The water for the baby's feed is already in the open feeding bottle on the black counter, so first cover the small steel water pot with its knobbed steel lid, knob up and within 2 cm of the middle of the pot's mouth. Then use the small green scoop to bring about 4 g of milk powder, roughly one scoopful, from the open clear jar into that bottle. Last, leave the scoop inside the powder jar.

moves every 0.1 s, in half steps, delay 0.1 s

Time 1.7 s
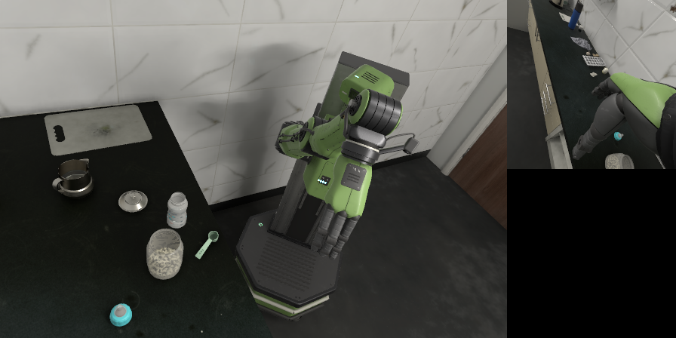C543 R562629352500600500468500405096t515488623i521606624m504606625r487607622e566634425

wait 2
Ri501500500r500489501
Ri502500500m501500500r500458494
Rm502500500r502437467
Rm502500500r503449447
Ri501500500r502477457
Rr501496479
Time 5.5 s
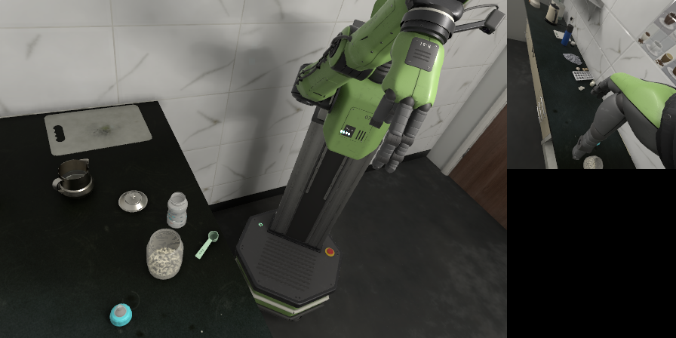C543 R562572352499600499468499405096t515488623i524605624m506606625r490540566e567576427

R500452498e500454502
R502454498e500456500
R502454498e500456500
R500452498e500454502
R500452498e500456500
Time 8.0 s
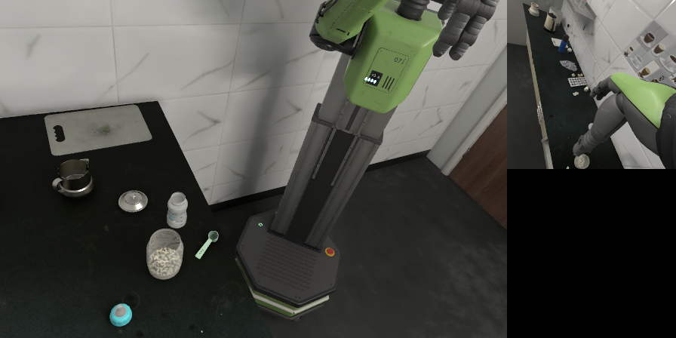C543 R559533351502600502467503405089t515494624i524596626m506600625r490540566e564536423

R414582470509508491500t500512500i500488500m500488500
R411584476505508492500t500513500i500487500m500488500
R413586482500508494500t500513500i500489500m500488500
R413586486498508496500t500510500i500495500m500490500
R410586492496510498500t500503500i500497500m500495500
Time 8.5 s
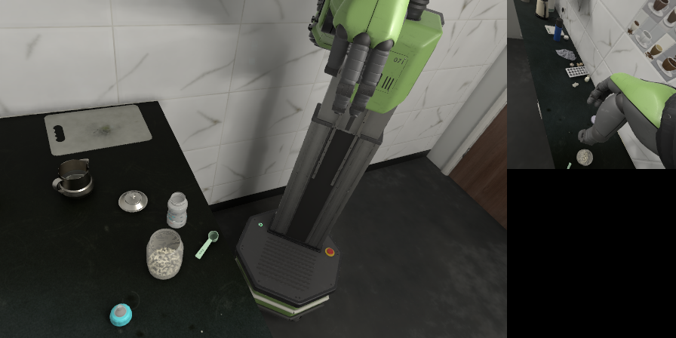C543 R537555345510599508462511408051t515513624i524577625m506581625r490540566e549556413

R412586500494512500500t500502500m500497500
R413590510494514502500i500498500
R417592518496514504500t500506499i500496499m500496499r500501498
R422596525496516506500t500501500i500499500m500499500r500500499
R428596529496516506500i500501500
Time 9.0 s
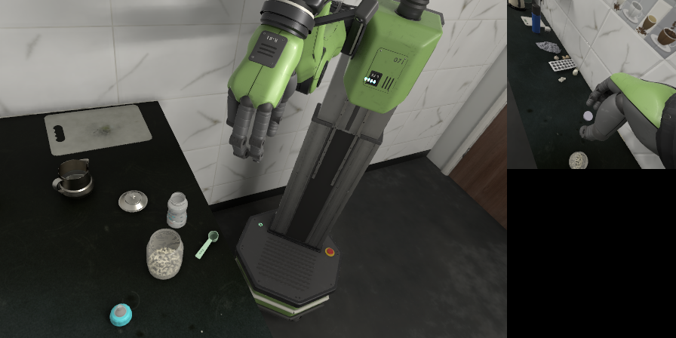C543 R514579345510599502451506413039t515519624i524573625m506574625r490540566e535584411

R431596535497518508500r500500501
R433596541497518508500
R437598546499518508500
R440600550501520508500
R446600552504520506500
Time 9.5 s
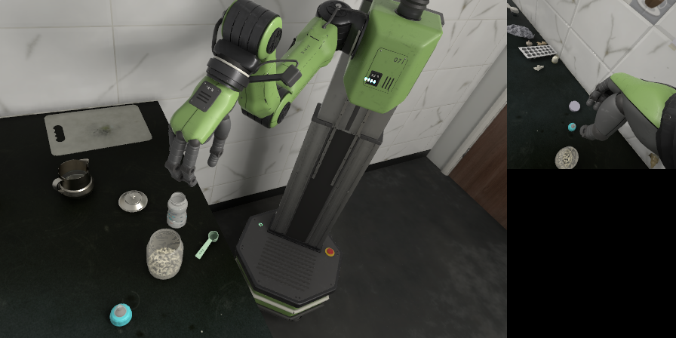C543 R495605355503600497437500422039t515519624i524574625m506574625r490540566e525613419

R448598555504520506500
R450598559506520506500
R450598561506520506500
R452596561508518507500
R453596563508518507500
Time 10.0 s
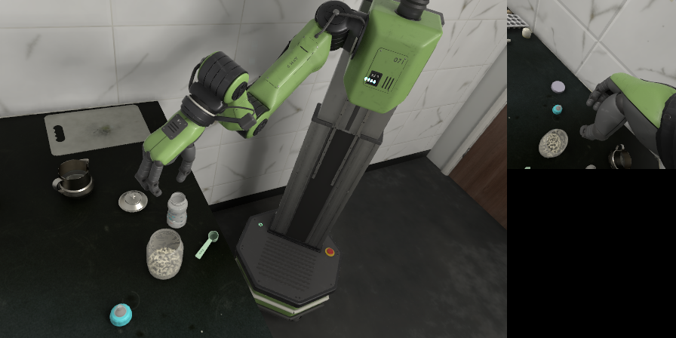C543 R481632370497600501424498436039t515519624i524574625m506574625r490540566e519634436

R455596565508520505500
R455594565510520505500
R455592567510520505500
R455592571510520505500
R455590573510518503500
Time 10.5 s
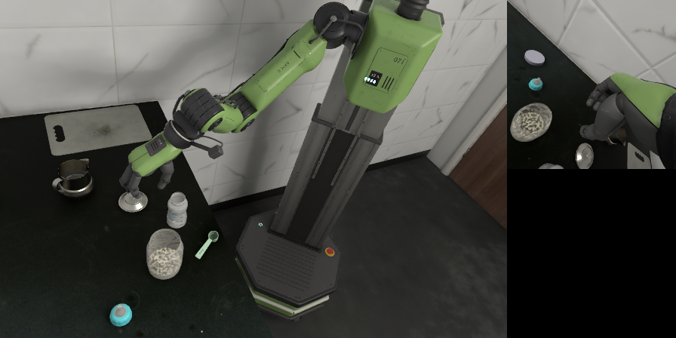C543 R468659388493599510413499450039t515519624i524574625m506574625r490540566e514647456

R457588573510518503500
R457586577510518503500
R456584579510518503500
R461576573508516503500
R467568564508512503500
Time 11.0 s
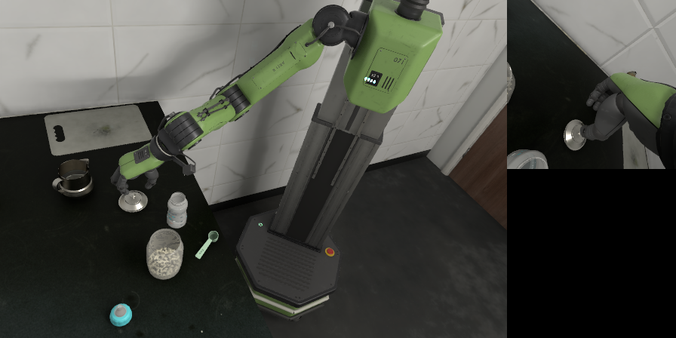C543 R456683409493598520406500466039t515519624i524574625m506574625r490540566e511651474

R477552546506506502500
R488534529
R495518512
R500506504
hold
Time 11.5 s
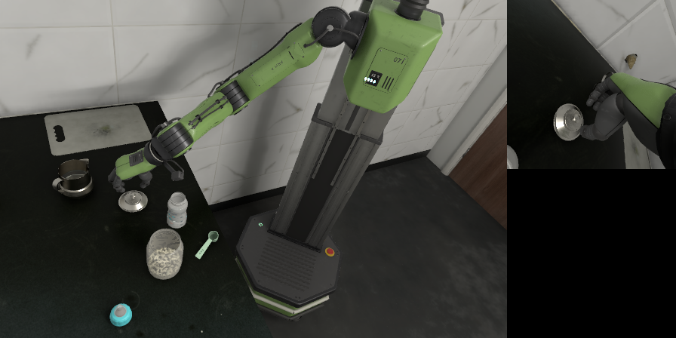C543 R451695420493597525404500472039t515519624i524574625m506574625r490540566e511652482

hold
R502518498500494500500t500504500i500496500m500496500
R502536496500486500500i500499500m500498500
R504540496500486500500i500498500m500497500
R502534498500488500500t500503500i500499500
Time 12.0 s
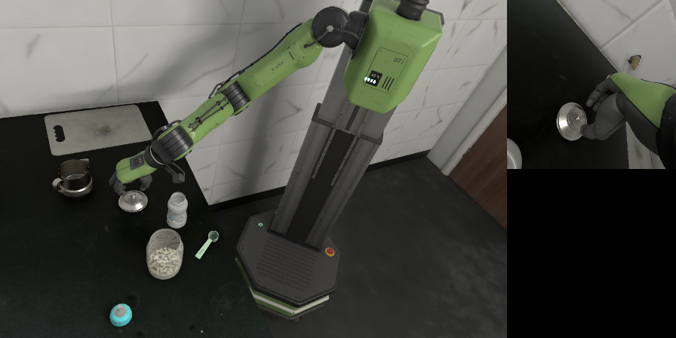C543 R451699419491597524406500467034t515522624i524571625m506571625r490540566e512654483

R500520500t500507499i500496500m500496499r500500498
Rt500502500i500499500m500499500r500499500
Rt500499500
R502500500r500500501
Rm500501500
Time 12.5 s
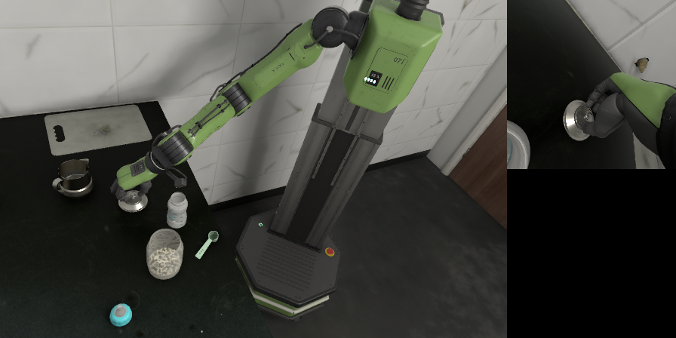C543 R451704419490597524408500462028t515526624i524570625m506569625r490540566e513655483

Rt500499500
Rt500505500i500495500m500495500
Rt500505500m500495500
Rm500495500
Rt500504500i500495500m500495500
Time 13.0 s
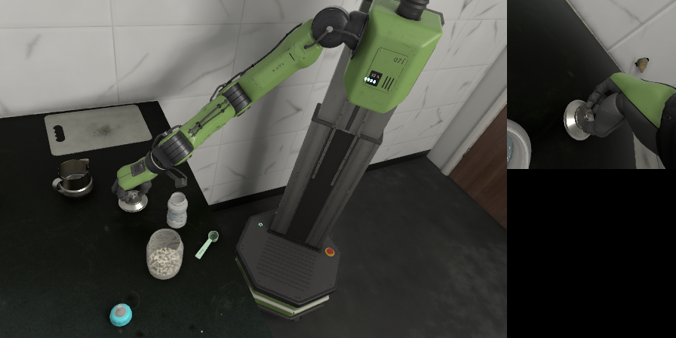C543 R451704419490597524408500462022t515528624i524566625m506565625r490540566e513655483

Rt500504500i500495500m500495500
Ri500495500m500495500
Rt500504500i500495500m500495500
Rt500504500i500495500m500497500
Rt500499500i500495500m500500499
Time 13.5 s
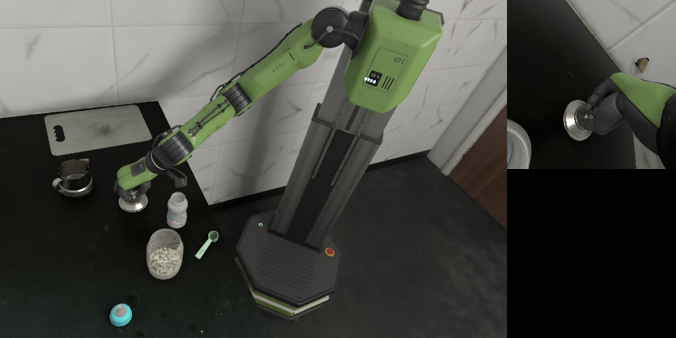C543 R451704419490597524408500462012t515532625i524559626m506559626r490540566e513655483

Rt500503499i500499499m500498499
R500500500t500508498i499498499m500495498r500500498
Rt501511497r500500497
Ri499497499
Ri499496498m500495498r500500497
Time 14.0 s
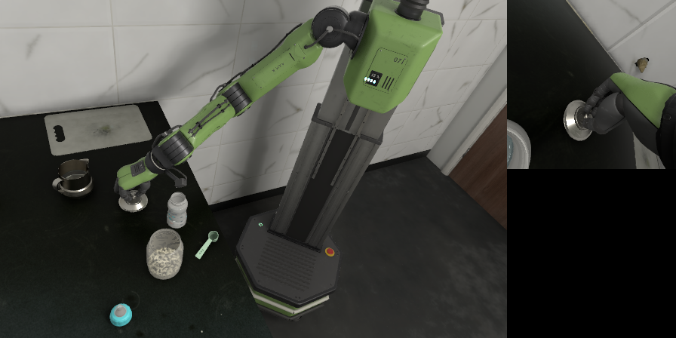C543 R451704419490597524408500462010t515533624i524558626m506559626r490540564e513655483

Rm500494498r500500497
hold
Rr500501497
R500488500500504500500
R498470500500510500500
R486446501500518500500r500501497
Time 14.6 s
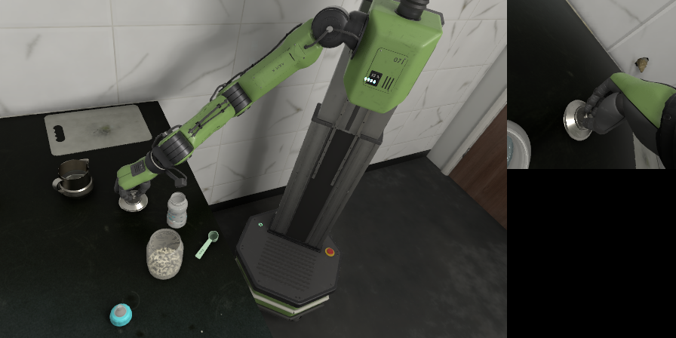C543 R451703419491597524407500463010t516533624i523558625m506559626r490541559e513655483

R472426504500526500500
R458414505500530500500
R445414508500530500500
R431424511500524500500
R417442516502516500500
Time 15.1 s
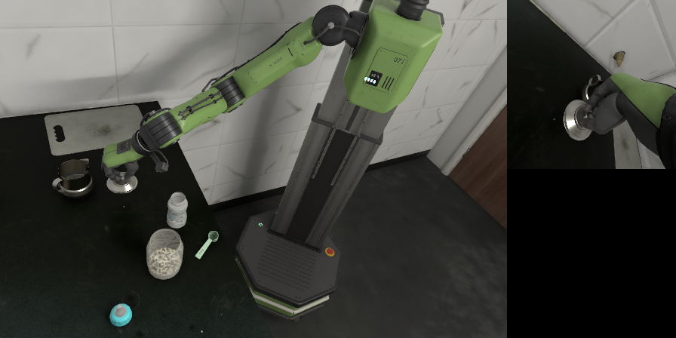C543 R443684420496597525401500485010t516533624i523558625m506559626r490542556e506646476

R404464519
R398484519500496502500t500510497m500494497r500501500
R407500516500488502500t500511497i499495499m500493497
R421510515500482502500t500512496
R447518510500484502500
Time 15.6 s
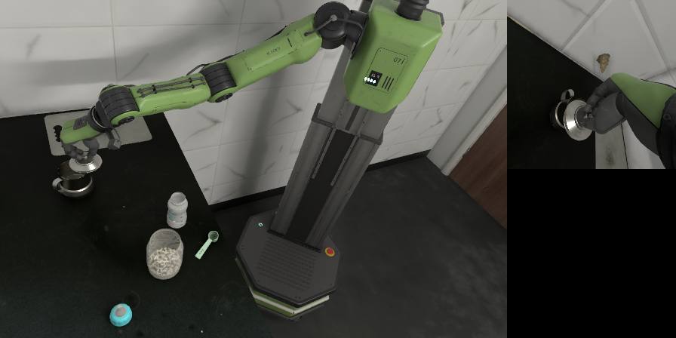C543 R418676425498597526401501489010t516533624i523558625m506559626r490543556e498632466

R476528504500488502500
R494526500
hold
R500502500500498502500
hold
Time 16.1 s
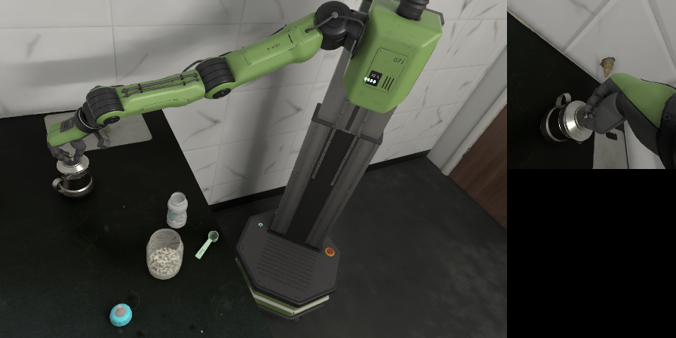C543 R411681426495597525402500480009t516534624i523558625m507559626r490543556e497628463

hold
R500502500
R500506500
R500510498500498500500
R500510498
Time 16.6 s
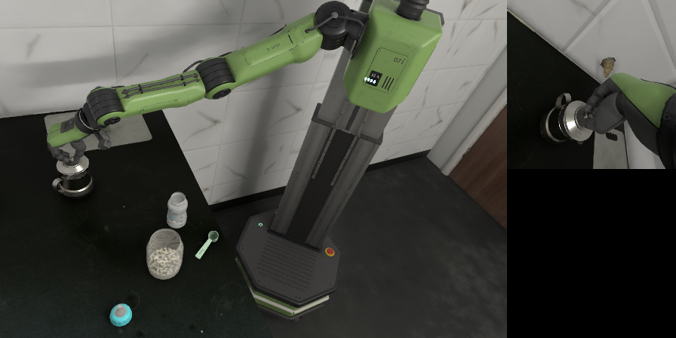C543 R411682426494597525402500480009t516534624i523558625m507559626r490543556e497628463

R500510500500498500500
R500510500500498500500
R500510500500498500500
R500512500500498500500
R500500500500500500500
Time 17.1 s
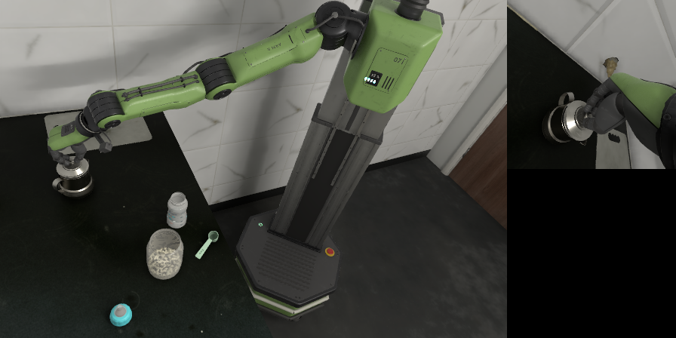C543 R410684426494597525403500477009t516534624i523558625m507558625r490543556e497628462

hold
R498502500
hold
hold
hold
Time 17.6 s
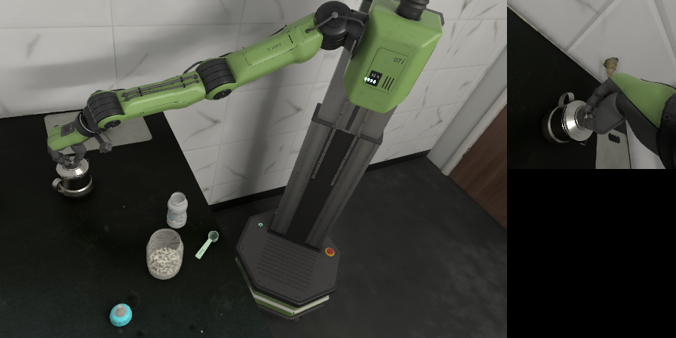C543 R410684426494597525403499477009t515533624i523557625m507558626r490543556e497628462

Ri500496499m499496498
Rt500510497i500499500m499495497
Rt499497501i500513503m499487489
Rt499478503i499528503m499483474r500499503
Rt498462501i493541499m500483458r500497506
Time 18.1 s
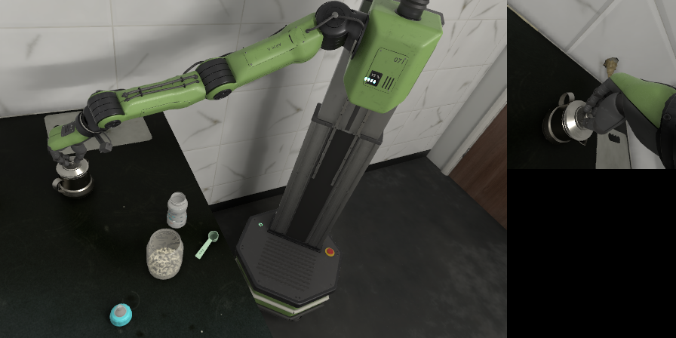C543 R410684426494597525403500477011t516533624i524560626m506557624r490543556e497628462

Rt499466499i495532497m500493458r500499507
Rt501476496i495521495m501502476r500499506
Rt501487497i496509497r500500505
Rr500499503
Rm500500499
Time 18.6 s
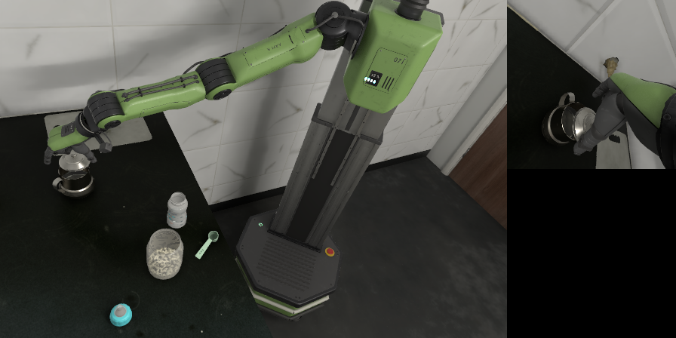C543 R410684426494597525403500477067t515491624i517604624m506544575r490541565e497628462

hold
hold
hold
hold
hold
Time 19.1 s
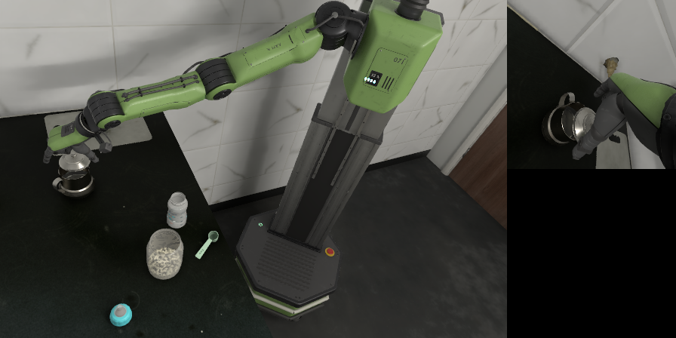C543 R410684426494597525403500477072t515488623i515606624m506544574r490540566e497628462

hold
hold
hold
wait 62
R500484500
R500468502502504500500
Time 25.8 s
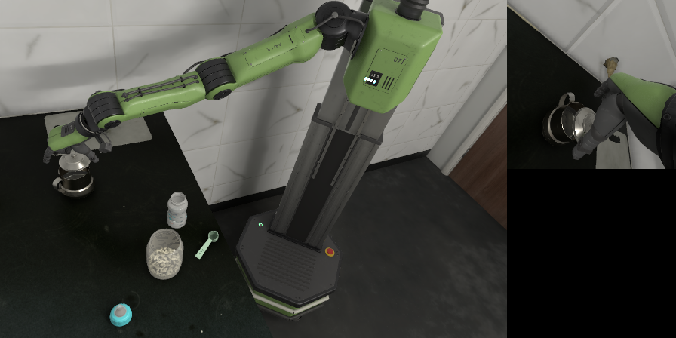C543 R410684426494597525403500477072t515488623i515605624m506544574r490540566e497628462

R499464514500512500500
R498468526500516500500
R498478528500516500500
R498488526500514500500
R499496516
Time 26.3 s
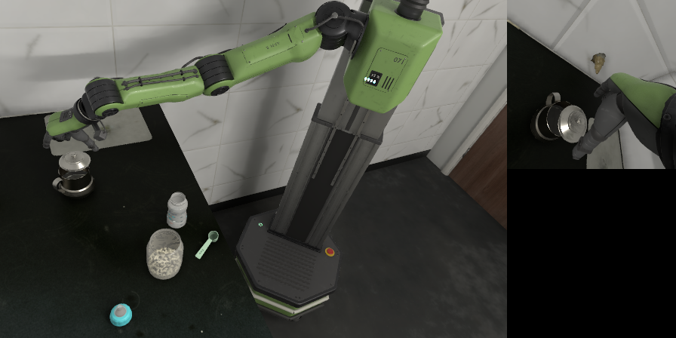C543 R410676431497597526401499489072t515488623i515605624m506544574r490540566e495627465

hold
hold
hold
hold
hold
R502498500
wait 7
Ri501500500m500500502
Ri503500500m500501514
Ri506501501m499518538
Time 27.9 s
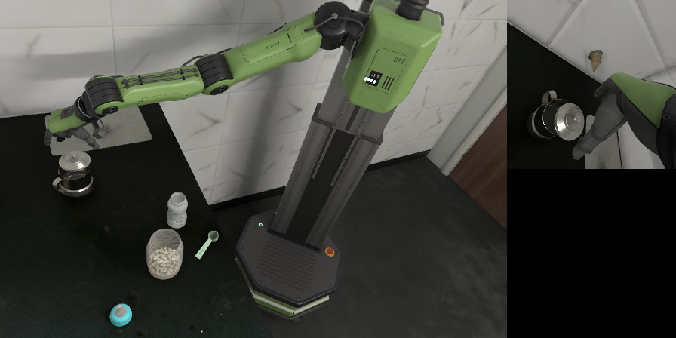C543 R410676432497596526400500491071t515488623i516605624m506543576r490540566e495627466

Ri507501501m500549547
Ri505500501m501558534
Rm502545512
hold
Rm500507499
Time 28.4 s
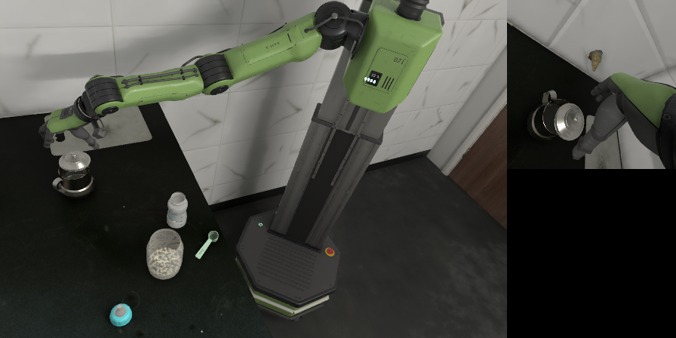C543 R410676432497596526400500491096t515488623i523605624m506602626r490540566e495627466

hold
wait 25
R502506498t500511501i500491501m500493500
R502512498500498500500t500517501i500486501m500487500
R502516498t500515501i501487500m500487500
R500516498500498500500t500513500i501489500m500487500
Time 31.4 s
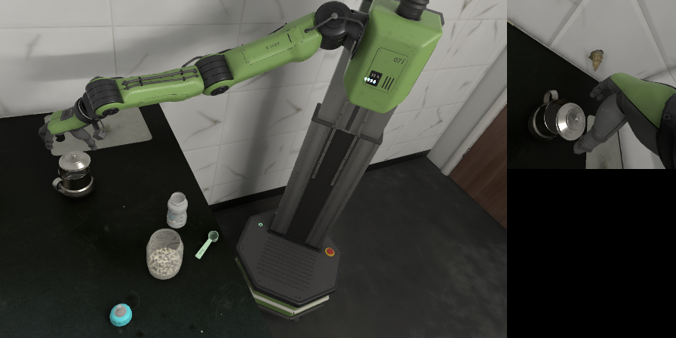C543 R410677432497597526400499490085t515497624i523596626m506599625r490540566e495628466

R500516498500496500500t500514500i500489500m500488500
R500514498t500513500i500488500m500488500
R502516500500498500500t500512500i500488500m500488500
R500516500500498500500t500509500i500488500m500488500
R500514500500498500500t500502500i500495500m500494500
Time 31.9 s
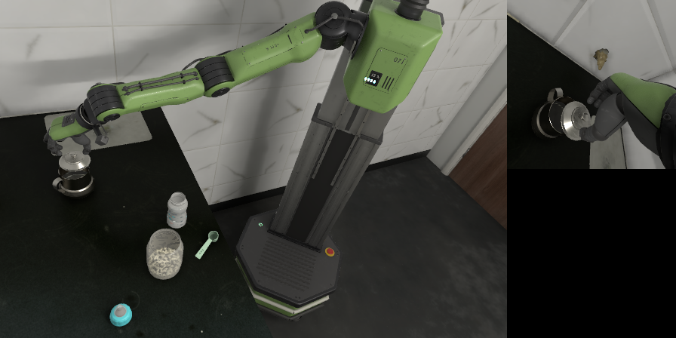C543 R410682432496597526401500488046t515517624i524578625m506580625r490540566e496629466

R500510500500498500500t500502500i500496500m500495500
R502508500t500499500m500499500
Rt500505499i500496499m500498499r500500499
Rt500501500i500499500m500499500
R500498500t500505499i500497499m500498499
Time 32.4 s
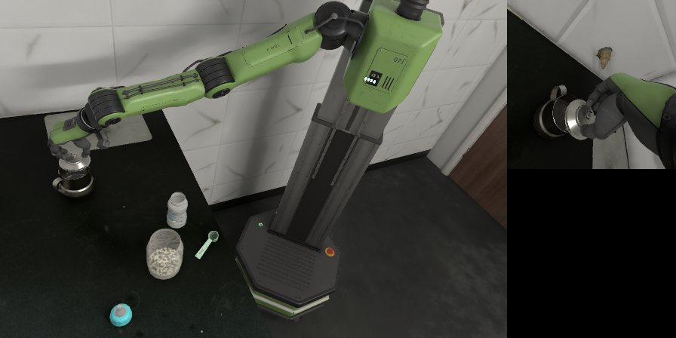C543 R410684432496597526401500486032t515523624i524569625m506571625r490540566e496629465

Rt500500501i500501501m500499501r500500501
Rt500503500i500499500m500499500r501500500
Rt500503501i500496501m500497501r500500501
Rt500505500i500494500m500496500
Rt500505500i500494500m500496500
Rt500505500i500498500m500495500
Rt500504500m500495500
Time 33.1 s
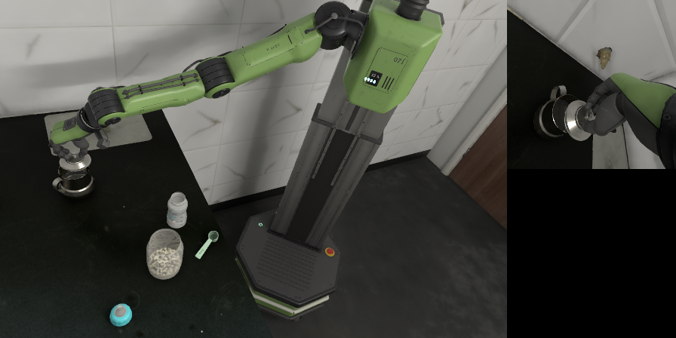C543 R410684432496597526401500486020t515530625i524563626m506566625r490540566e496629465

Rt500504500m500495500
Rt500505500m500495500
Rt500501500m500495500
Rt500503499i500497499m500499499r500500499
Rt500508497i499494498m500497498r500500498
Rt501513495i499493498m500496497r500500497
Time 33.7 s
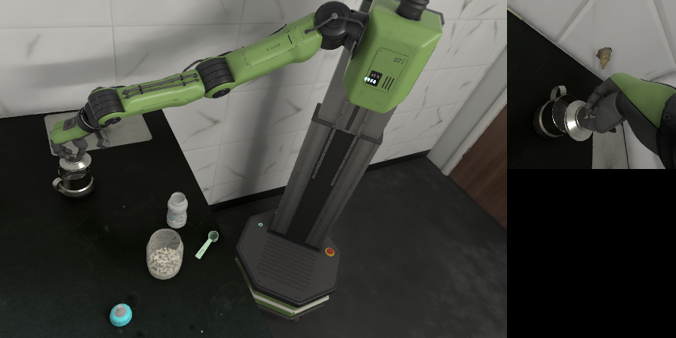C543 R410684432496597526401500486014t515532625i524563626m506560626r490540566e496629465

Rt501512496m500494497r500500497
Rt500510497m500493497r500500497
Rt500507498r500500497
Rt499505499i500498500m500495498r500500497
Rr500501497
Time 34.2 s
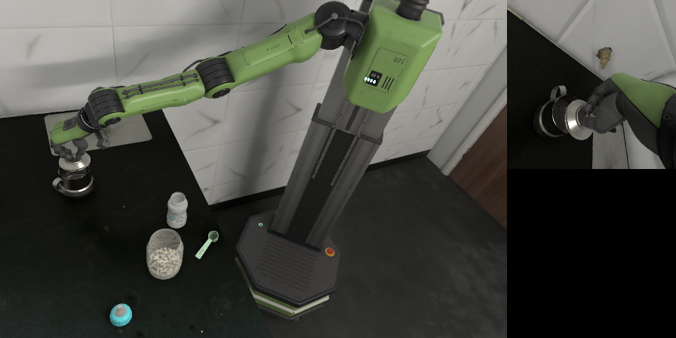C543 R410684432496597526401500486010t516535624i523559625m506561625r490540562e496629465

Rt499506498r500501497
R500494498r500501497
R500484496
R501482490500498500500
R503488480500492500500r500501499
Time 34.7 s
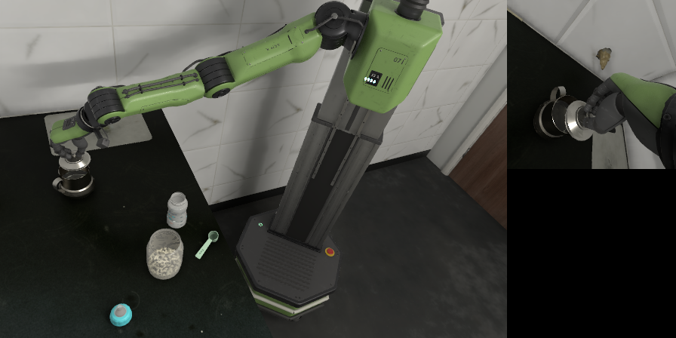C543 R410683431496597526401500486010t515535624i524558625m507561625r490541557e496629465

R504496474500488500500
R504502476500488500500
R503502482500492500500
hold
hold
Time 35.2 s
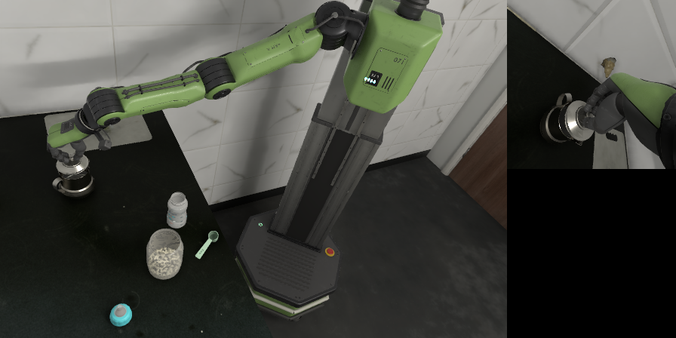C543 R411682426494596526402500478010t515535624i524558625m507561625r490542556e497628463

hold
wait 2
R502504500
R502506500
R502510500500498500500
R500510500
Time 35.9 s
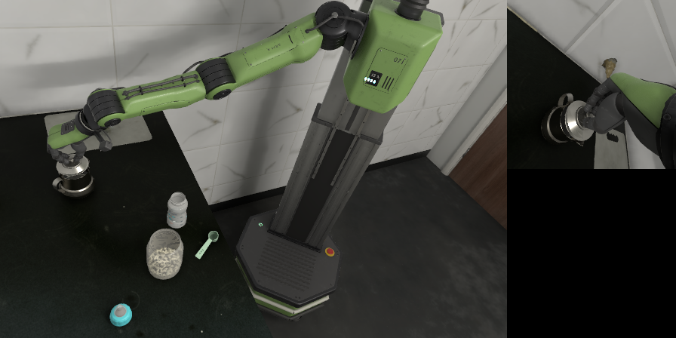C543 R411682426494597525402500478010t515535624i524558625m507561625r490542556e497628463

R502512500500498500500
R500510498500498500500
R500510500500498500500
R500514500500498500500
R498502500500500500500t501509497i499498499m499495498r500501499
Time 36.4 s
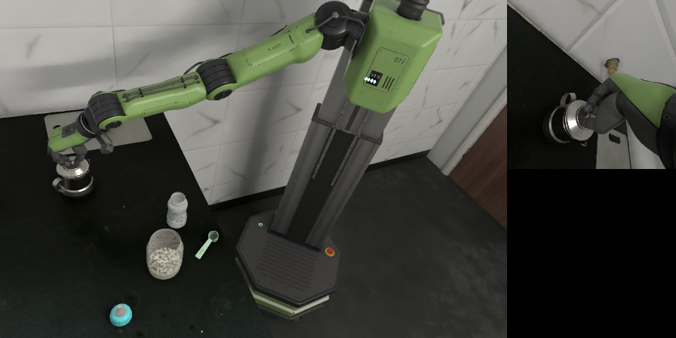C543 R411684426493597525403500476010t515534624i524558625m507561625r490542556e497628462

Rt501511497
hold
R500500500
hold
hold
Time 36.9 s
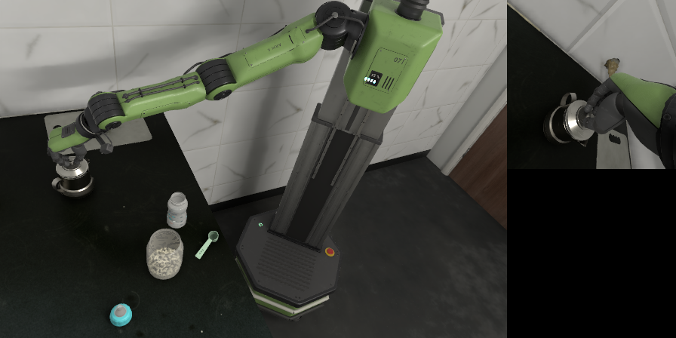C543 R411685425493597525403500476009t515535624i523558624m506561625r490543555e497628462

Rt500508498
Rt500503499i500499499m500498499
Rt500499500i500501500m500501500
Rt500498500i500502500m500502500
Rt500497500i500504500m500503500
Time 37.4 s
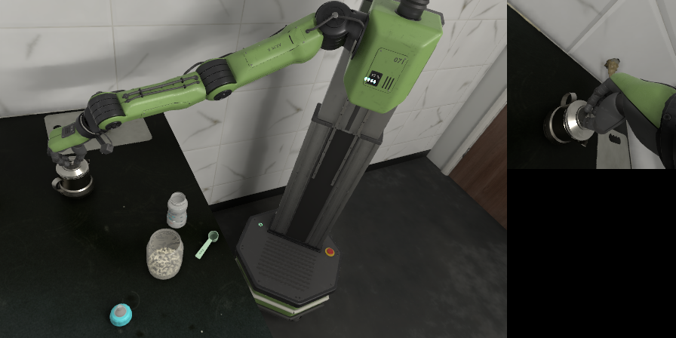C543 R411685425493597525403500476011t515534624i523558624m506561625r490543555e497628462

Rt500497500i500505500m500504500
Rt500489500i500511501m500510501r500498504
Ri500511501r500497506
Ri501512501r500498507
Ri501505501r500499506
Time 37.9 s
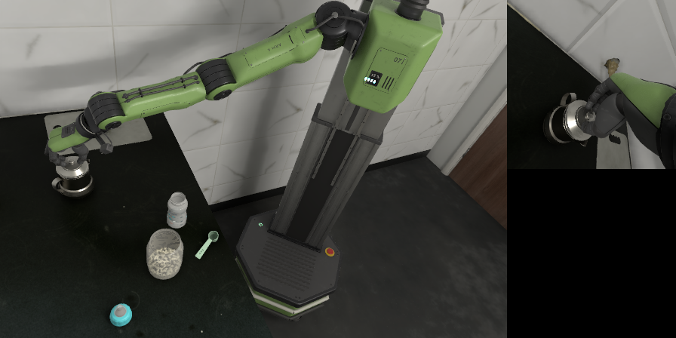C543 R411685425493597525403500476031t515524624i523568625m506571625r490541559e497628462

Rr500500504
Ri500499500r500500503
hold
hold
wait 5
R500482498500502500500
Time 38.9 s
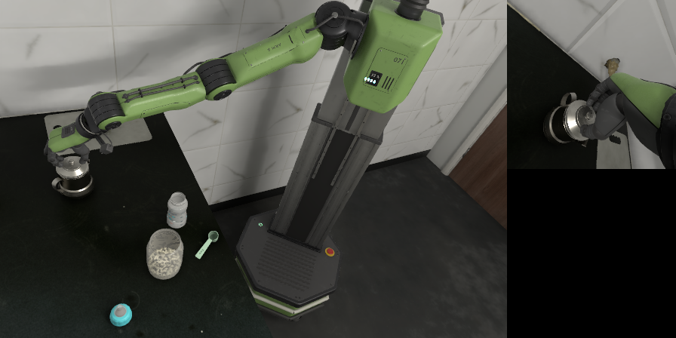C543 R411685425493597525403500476037t515521624i524573625m506573626r490541566e497628462

R502464498500506500500
R508452501500510500500
R514450503500512500500
R516458503500512500500
R516474503500508500500
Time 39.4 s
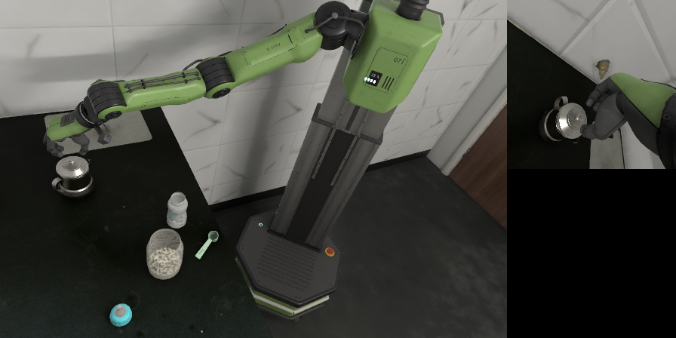C543 R412674425495597525401499484037t515521624i524573625m506573626r490541566e496628464

R510488503
R504496500500502498500
hold
R500500500500500500500
hold
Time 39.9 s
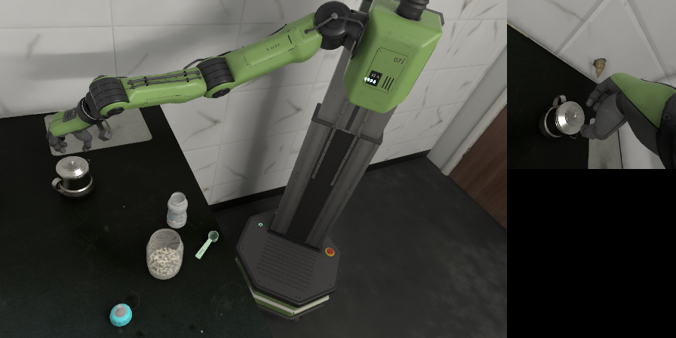C543 R414672426496597526401500487037t515521624i524573625m506573626r490541566e496629465

Rt499497501i499505501m500496498
Rt499487502i497515502m499483487
Rt500476501i495524501m499473469
Rt500472498i493523498m500476460
Rt501480497i494517496m501488467
Ri498508497m501498480
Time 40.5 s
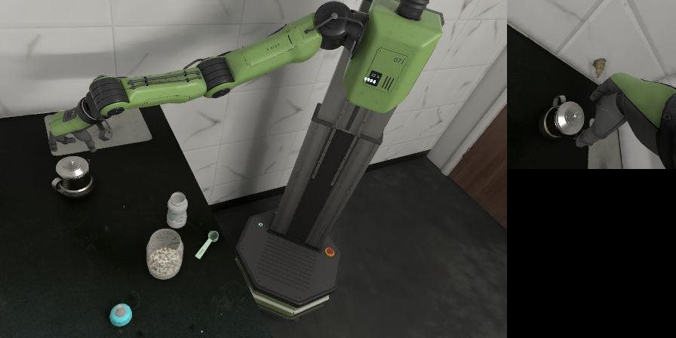C543 R414672426496597526401500487058t515498626i519597627m505546595r490541566e496629465

Rt500496499i498506498m501500491
Ri499505498m500501496
R504500496502498500500t500504501i499496500m500500498
R521498485506492496500t500512501i500488501
R542496471513482493500t500512501i500489500
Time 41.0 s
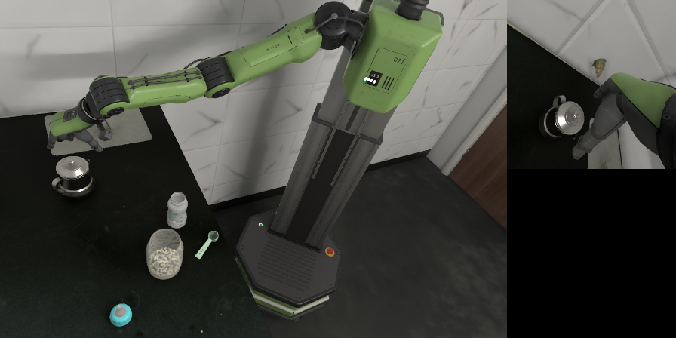C543 R414672426496596526401500486068t515489623i515601625m506544575r490541566e496629465

R571502453517470491500t500512500
R596510443521460491500t500511500i500492499
R612512440520454495500t500512500i500488500
R620508444516450497500t500512500i500487500
R626506453512450501500t500511500i500488500
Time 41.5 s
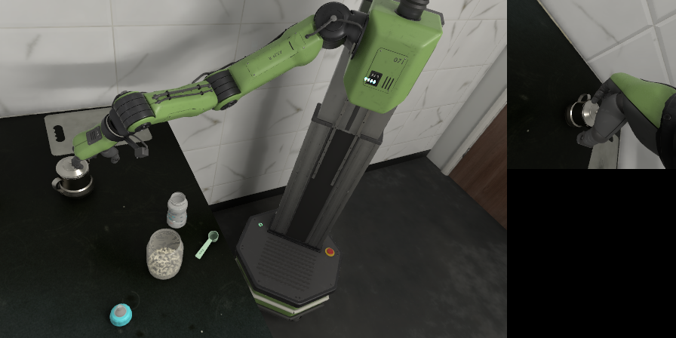C543 R434673414492592539410509458040t515508624i515584625m506543574r490541566e503639465

R629502459506450504500t500510500i500488500
R633500467500450506500t500509500i500489500
R634500473495450508500t500509500i500495500
R634506475491448507500t500499500
R634512473489444507500t500504499i500493499m500500499r500500499
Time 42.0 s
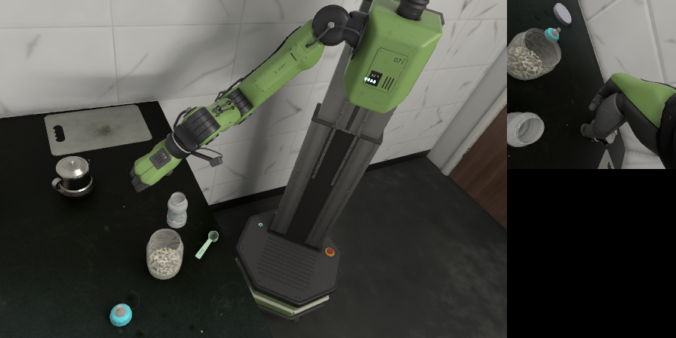C543 R468673404469589533438507422016t515524625i515567626m506543574r490541566e515655473

R627526465490444505500t500503500i500497500m500501500r500500501
R617544456492444505500t500504499i500498499r500499500
R600564445494446506500t501508499i501495499m500500499r500500499
R585580438498452504500t500501500i500499500m500500501r501500500
R568588443502462504500t500503499i500496499m500500499r500500499
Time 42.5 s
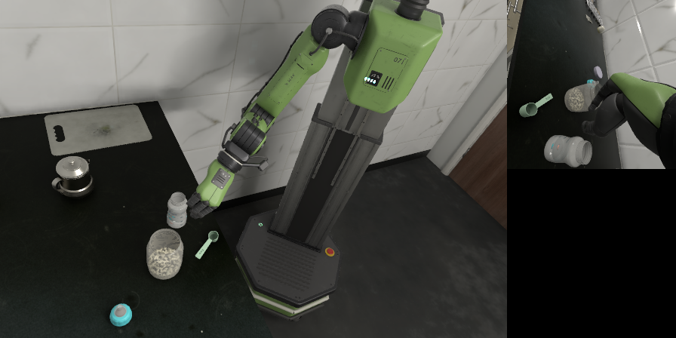C543 R499682393453588505485498401010t515528624i516563625m506544574r490540566e536668480

R556586452504470504500t499498501i499504501m500500501r500500501
R538570469504480502500
R523548484502488502500
R513524493
hold
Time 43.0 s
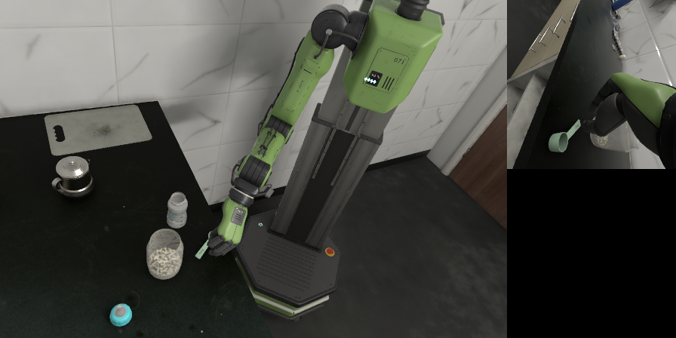C543 R511701382450587496510501400010t515529624i515564625m506544574r490540566e550672476

hold
hold
R500510498500500500500t500505500i500495500
R500520500t500506500
R500524500t500506500i501494500
